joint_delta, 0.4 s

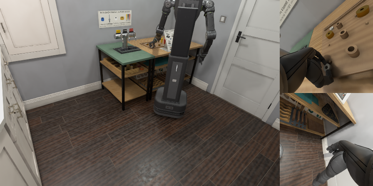R joints -40 14 0 83 -1 -11 2, 164 -301 721, -7 -18 -98, 99 13 -10, 81, tips 13 -10 103, 18 89 104, 3 90 105, -11 90 102, -24 88 86. L joints 3 12 2 62 -30 -54 84, 416 408 769, 1 3 -100, -35 -94 -3, 8, tips 15 -24 91, 15 -52 92, 5 -37 55, -8 -33 50, -18 -33 45. Torso joints 923. Base. Camera -1979 40 1515, 82 17 -55, 24 -97 5

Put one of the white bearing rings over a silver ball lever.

Rt500500500i500500500m500500500r500500500l500500500 L486501504538510479483492t501494498i501507497m500499498r500499498l500499499 B500500500
